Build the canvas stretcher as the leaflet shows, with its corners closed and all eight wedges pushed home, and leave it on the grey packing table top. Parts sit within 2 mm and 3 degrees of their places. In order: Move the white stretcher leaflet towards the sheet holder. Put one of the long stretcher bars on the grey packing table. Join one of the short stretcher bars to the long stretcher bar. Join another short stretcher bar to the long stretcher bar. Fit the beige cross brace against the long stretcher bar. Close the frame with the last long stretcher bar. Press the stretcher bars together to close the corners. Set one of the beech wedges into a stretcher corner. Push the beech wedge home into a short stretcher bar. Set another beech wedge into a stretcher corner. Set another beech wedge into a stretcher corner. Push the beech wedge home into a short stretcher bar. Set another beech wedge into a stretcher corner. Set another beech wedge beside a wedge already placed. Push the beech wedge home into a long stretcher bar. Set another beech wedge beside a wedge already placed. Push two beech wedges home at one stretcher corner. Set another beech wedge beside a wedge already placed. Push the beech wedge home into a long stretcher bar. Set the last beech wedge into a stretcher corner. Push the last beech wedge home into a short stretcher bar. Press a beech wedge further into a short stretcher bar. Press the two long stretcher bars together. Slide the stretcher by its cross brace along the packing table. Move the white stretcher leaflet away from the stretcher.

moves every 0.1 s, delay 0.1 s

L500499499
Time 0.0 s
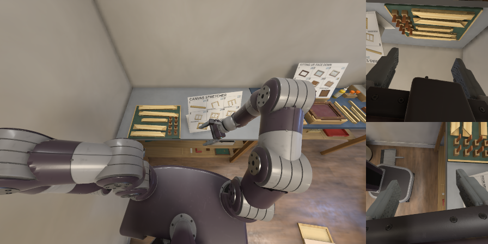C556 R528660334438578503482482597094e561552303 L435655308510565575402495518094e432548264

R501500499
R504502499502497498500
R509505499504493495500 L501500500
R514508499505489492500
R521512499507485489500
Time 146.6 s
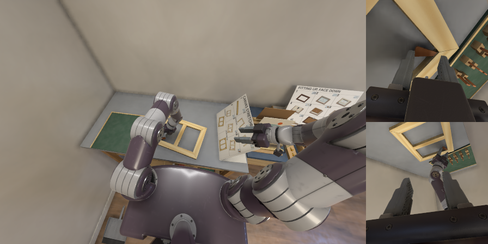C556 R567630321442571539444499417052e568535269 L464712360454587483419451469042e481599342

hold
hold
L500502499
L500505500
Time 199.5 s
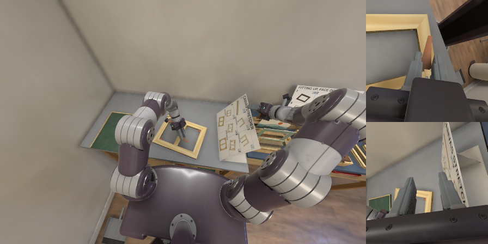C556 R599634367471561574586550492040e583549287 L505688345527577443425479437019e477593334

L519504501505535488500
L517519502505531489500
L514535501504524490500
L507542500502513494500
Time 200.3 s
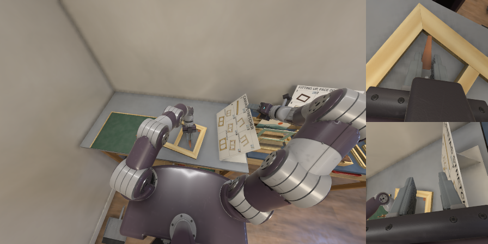C556 R599634367471561574586550492040e583549287 L514710346507579439401500488019e488619335

L499504499
hold
hold
hold
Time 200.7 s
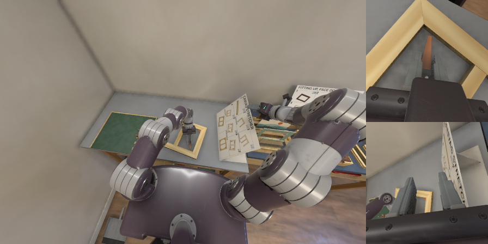C556 R599634367471561573586550492040e583549287 L514713346508579439401500487019e488620335

hold
hold
L498499500
hold
L498499499
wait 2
L501500498e500504497
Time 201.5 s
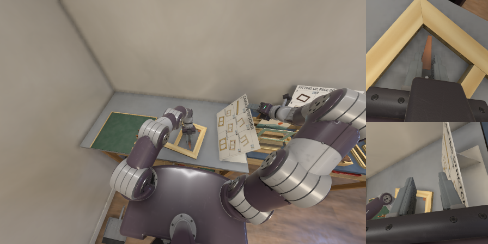C556 R599634367471561574586550492040e583549287 L514712346508579439401500487019e488620335

L503502497501500500500
L504503496501501500500
L505503496501501499500
L504503495
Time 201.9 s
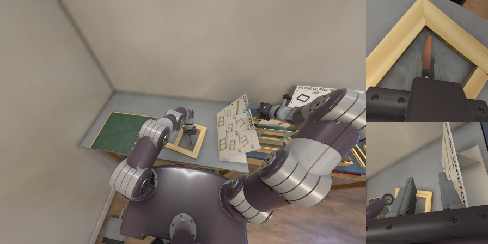C556 R599634367471561574586550492040e583549287 L516714345507580440401500488019e489621334

L503502494501500500500
L501501494
L500500494
L499500494
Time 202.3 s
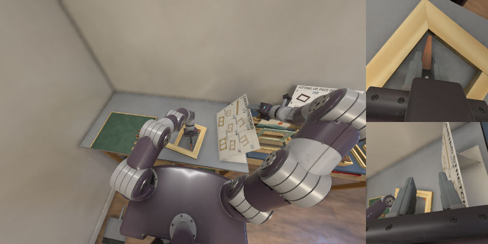C556 R599634367471561574586550492040e583549287 L517715343507580441401500488019e490620333

L499500496
L499500496
L499500496
L498499496
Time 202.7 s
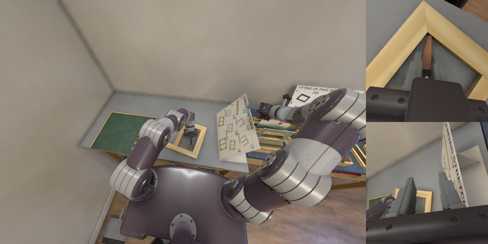C556 R599634367471561573586550492040e583549287 L517715341507580441401500488019e490620333

L498499495
L499499494
L499499494
L498499495
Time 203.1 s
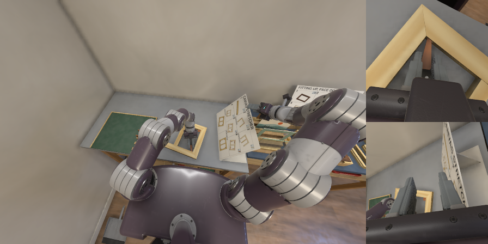C556 R599634367471561574586550492040e583549287 L517715339507580441401500488019e491618332

L498499496
hold
hold
hold
L499499499500500500510
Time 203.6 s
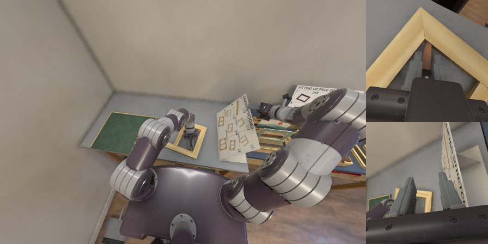C556 R599634367471561573586550492040e583549287 L517715339507580441401500488019e491618332

L499499499500500500503
L499497500
L499494500
L498491500
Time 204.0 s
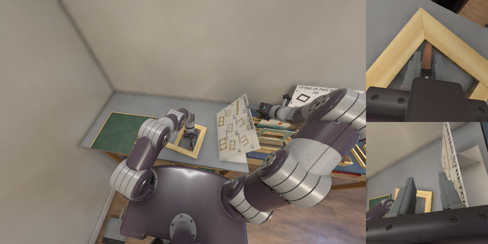C556 R599634367471561574586550492040e583549287 L517714339507580441401500488022e491617332

L498488501
L499489502500495503500
L499494500499486508500
L499498499498477513500
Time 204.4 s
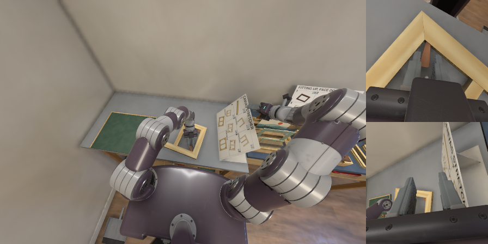C556 R599634367471561574586550492040e583549288 L516710340508580441402495479022e490613332

L499499499498471517500
L499499498498467519520
L499499498498467519500
L498499498498467519500
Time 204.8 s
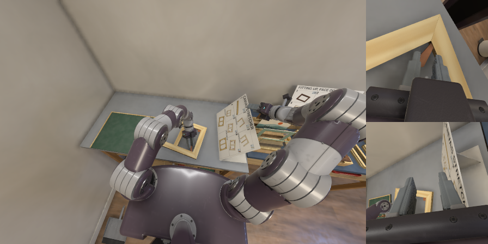C556 R599634367471561574586550492040e583549287 L516711339514581444428470438043e489610333

L498499499498467520500
L498500499497467520500
L499500499497467519500
L498499499498468518500
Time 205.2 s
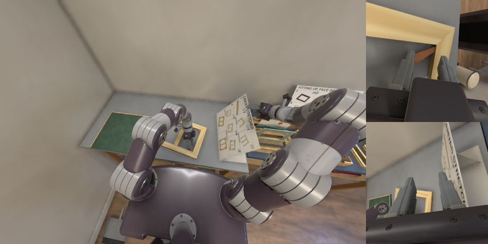C556 R599634367471561574586550492040e583549288 L516711339518584448478452415042e488606333

L498499499499470517500
L498500499499474515500e500495497
L498499499498479512500
L498499499499486508500
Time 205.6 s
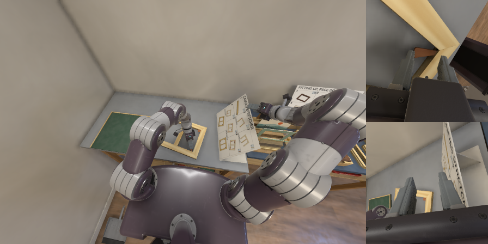C556 R599634367471561574586550492040e583549288 L516711339518586453524450417042e488603332

L499499499500494504500
hold
hold
hold
L499502500
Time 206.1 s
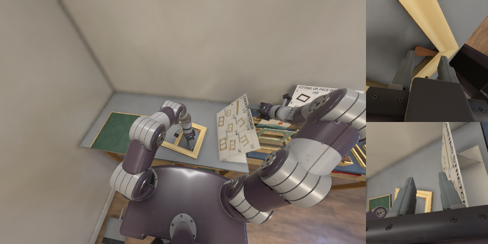C556 R599634367471561574586550492040e583549287 L516711339518587454530451418042e488602331

L499505500
L499507500499501499500
L500508500
L500506499
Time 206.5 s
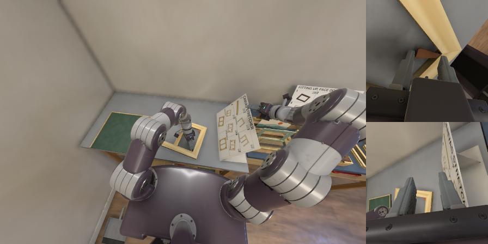C556 R599634367471561574586550492040e583549287 L516714339518586453529450418042e488606332

L500503496
L502500496
L503499496
L504499496
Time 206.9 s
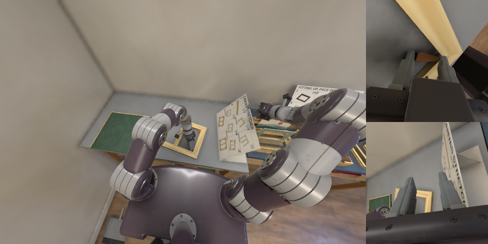C556 R599634367471561574586550492040e583549287 L517715338518587453529450418042e489607332

L505499495
L504499494
L502499493
L501498493
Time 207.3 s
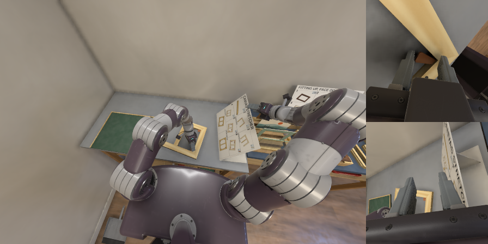C556 R599634367471561573586550492040e583549287 L519715336518587453529450418042e491606331

L501498493
L500499493
L499499493
L498499494
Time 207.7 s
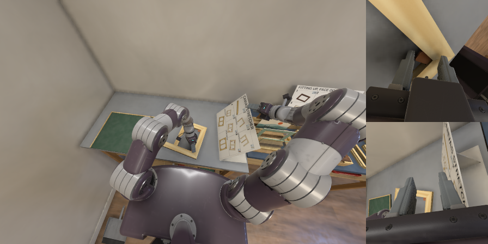C556 R599634367471561574586550492040e583549288 L519714333518587453529450418042e491605330

L499499496
L499499498
hold
L497499502
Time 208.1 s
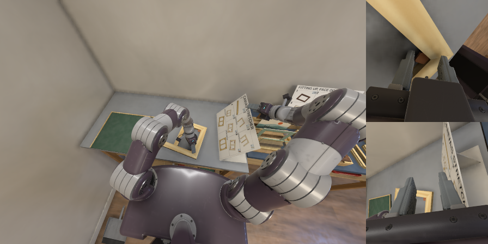C556 R599634367471561573586550492040e583549287 L519714333518587453529450418043e492604329

L496497506
L496494508
L496493508
L497495504
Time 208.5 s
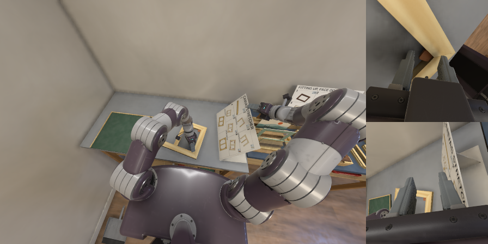C556 R599634367471561574586550492040e583549287 L518712336518586453529450418042e490604331

L499497501
hold
hold
L499494499
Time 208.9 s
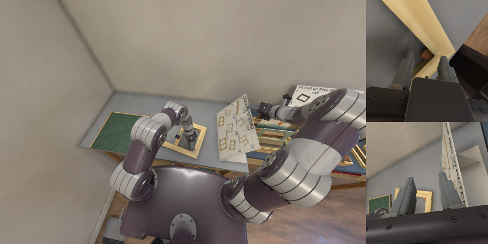C556 R599634367471561574586550492040e583549288 L518712336518586453529450418042e490603331

L499487499
L498479499
L497474499500498501500
L491472499498489502500
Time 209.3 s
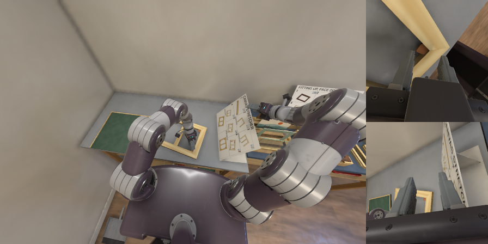C556 R599634367471561573586550492040e583549287 L518704336518587454530450419042e489596329

L483474500496478503489
L477484501493469504500
L474494501492465504500e469492503
L473498502491463504500e468496502
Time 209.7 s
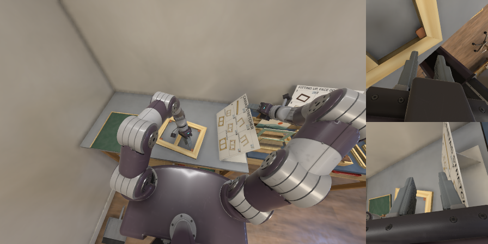C556 R599634367471561573586550492040e583549288 L509697337533584457563447443031e478588330

L473499502491462504500e468497500
L473499502491463503500
L473499503490463502500
L472499503490463502500
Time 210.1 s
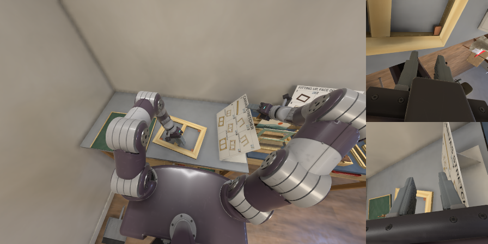C556 R599634367471561573586550492040e583549288 L497697339551580470583445495031e464586330

L472499504490463501500
L472499504490463500500
L472499505490463499500
L471499505490463498500e469500490
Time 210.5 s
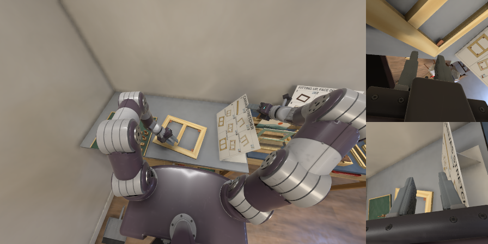C556 R599634367471561573586550492040e583549288 L484696341563577490571448548031e450585328

L471499505489463497500e470501488
L470499506490463496500e470502487
L470499506490463495500e472502487
L470499506490463494500e473503486
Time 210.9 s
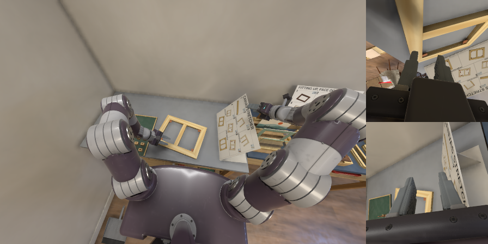C556 R599634367471561573586550492040e583549288 L471696344566573516528456585031e437586322

L469499506491463494500e476503484
R500499499 L468499506492464493500e477503484
L468499506493464492500e480504484
L467499506493463491500e482504484
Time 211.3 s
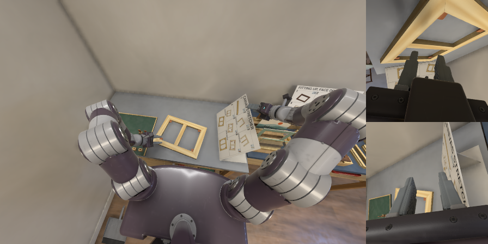C556 R599634368471561573586550492040e584549288 L457696347559569542473468591031e426588315

L466499506494463490500e483504485
L466499505495463489500e485505486
L465499505496463489500e488505487
L465499505497463488500e491505489
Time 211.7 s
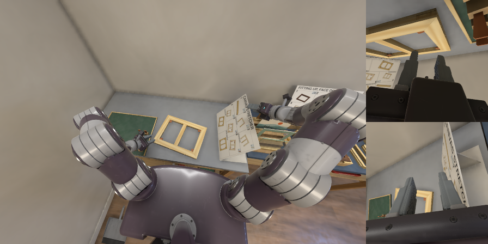C556 R599634368471561573586550492040e584549288 L442696349540565564424484563031e420589309

L465499505498464488500e493505491
L469503504499469490500e495508495
Re499500499 L475507502500475492500e498512497
L485513501501484495500
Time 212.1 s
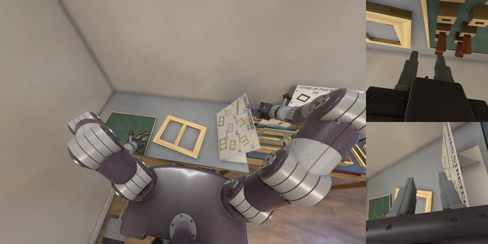C556 R599633368471561573586550492040e583549288 L428697351517562577402500522031e417592306

L494517500
L499512500500499501500
hold
L501499499500500500500
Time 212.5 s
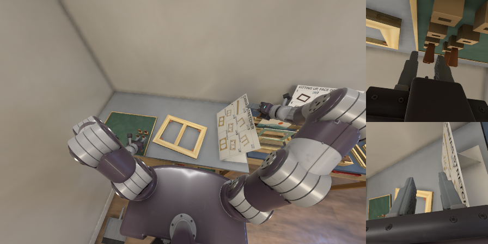C556 R599633368471561573586550492040e584549288 L427702351513561578401501516031e416598307

hold
L501499499
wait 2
L501499499
hold
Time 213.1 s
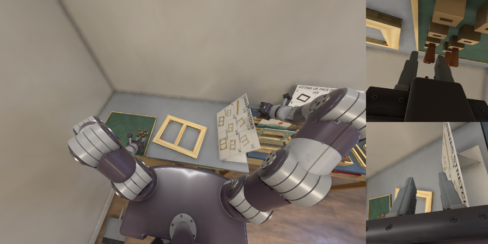C556 R599633368471561573586550492040e584549288 L427702351514561578401501516031e416598307

L501499499
hold
hold
L497500501500499501500
L494501503501498501500
